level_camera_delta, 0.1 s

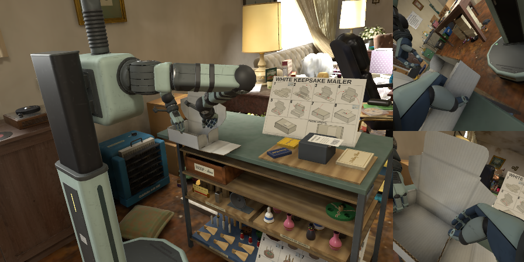R 4 458 1306, -31 87 38, 67 -9 74, 9, tips 13 29 104, 18 51 105, 4 51 105, -11 53 103. L -148 542 1452, 0 100 1, -49 0 87, 2, tips 14 -32 104, 14 -48 105, 3 -46 104, -11 -42 101. Base. Camera 1283, -3 35 94, 100 9 0

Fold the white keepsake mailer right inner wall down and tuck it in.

R501501501500500500501t500499501i500500500m500501500r500499500 L501501501500500500498t503467482i503518492m501508496r500502499
